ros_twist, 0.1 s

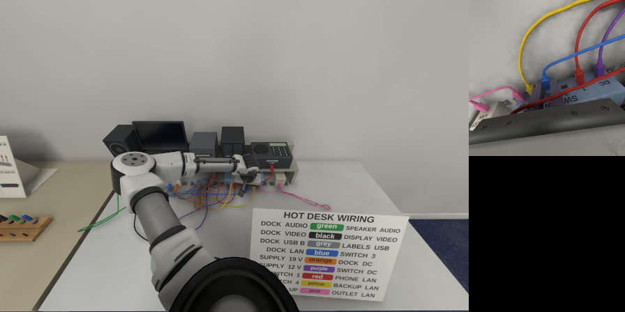R 713 -63 30, 24 -3 -97, 14 99 0, 13. Base. Head 0 43. Camera 253 0 672, 73 0 -68, 0 -100 0

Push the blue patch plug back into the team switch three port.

twist: {linear: {x: -0.001, y: -0.017, z: -0.001}, angular: {x: 0.00, y: 0.05, z: 0.43}}
gripper: {position: 0.000}
cmd_vel: {linear: {x: 0.000, y: 0.000}, angular: {z: 0.00}}
head: {pan: 0.00, tilt: 0.00}
